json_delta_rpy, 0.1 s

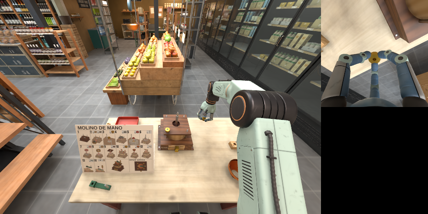R 584 -105 146, 0 0 -100, 90 43 0, 21, tips 0 -18 145, 15 9 146, -17 10 146. Base. Head 0 41. Camera 60 210 717, 75 0 -66, 0 -100 0

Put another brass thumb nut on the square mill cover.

{"arm": {"position": {"x": 0.1, "y": 5.2, "z": 5.2}, "rotation": {"roll": -0.1, "pitch": -0.3, "yaw": 7.3}, "grip": 0.04}}
